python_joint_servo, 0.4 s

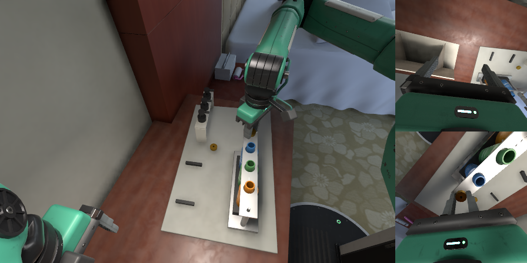R joints 95 47 -92 127 -87 89 111, 444 -166 944, 0 0 -100, 51 86 0, 27. L joints 97 39 -80 83 94 -105 45, 663 252 1063, 0 0 -100, 0 -100 0, 110. Torso joints 574. Camera 472 228 1414, 22 -59 -78, -96 -26 -7
right.servo_j([1.650, 0.818, -1.597, 2.219, -1.512, 1.559, 1.939])
right.gripper.move(0.027)
left.servo_j([1.697, 0.686, -1.402, 1.446, 1.637, -1.829, 0.778])
left.gripper.move(0.110)
torso.move(0.574)

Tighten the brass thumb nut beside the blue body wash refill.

right.servo_j([1.633, 0.815, -1.595, 2.219, -1.528, 1.562, 2.803])
right.gripper.move(0.000)
left.servo_j([1.686, 0.690, -1.404, 1.454, 1.631, -1.819, 0.780])
torso.move(0.580)
